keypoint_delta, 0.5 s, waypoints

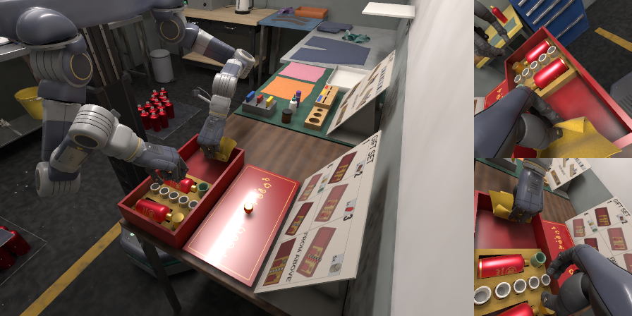R -185 483 461, 0 100 0, 93 0 37, 27, tips 15 26 124, 23 68 125, 7 68 125, -10 40 66, -21 39 59. L -96 565 666, 5 99 10, 47 -12 87, 0, tips 14 -36 125, 25 -50 125, 3 -50 126, -10 -43 56, -22 -42 51. Base. Camera 631, 0 66 75, 100 0 0

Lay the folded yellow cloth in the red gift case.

R500500500t500500500i500501500m499500499l499500500 L474530453505498508505499508t503477491i496509496m503509494r500500500l501501501 B500500500
